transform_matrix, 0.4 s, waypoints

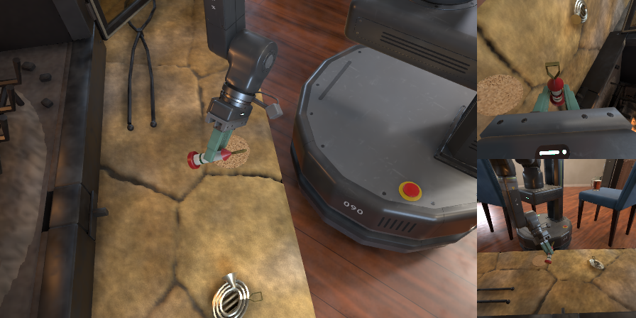R 293 396 109, 1 68 -74, -9 73 67, 27. Camera -47 707 793, 35 -41 -84, -80 -59 -5
matrix: -0.996 -0.091 0.011 0.293 -0.060 0.733 0.678 0.396 -0.070 0.674 -0.735 0.109; gripper: 0.027

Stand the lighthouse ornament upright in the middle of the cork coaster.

matrix: -0.940 0.340 -0.004 0.298 0.241 0.675 0.697 0.357 0.240 0.654 -0.717 0.113; gripper: 0.017
